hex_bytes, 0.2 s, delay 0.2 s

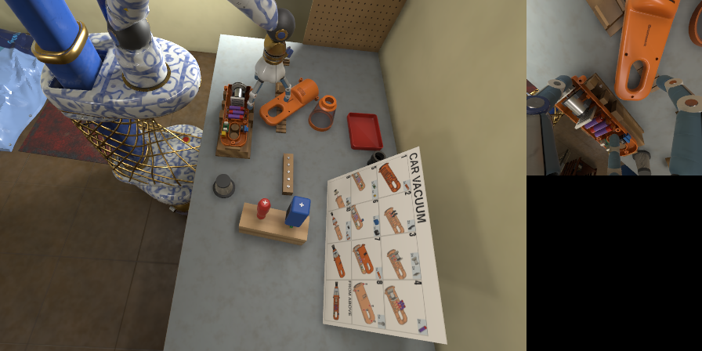R 64 691 641, -7 100 4, 35 6 -94, 131, tips 0 -74 146, 64 36 146, -63 37 147. Base. Camera 1582, 8 90 44, 100 -8 0

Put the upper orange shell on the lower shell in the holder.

90F83580D83E7D94E013A800800800800800800800800800800800800
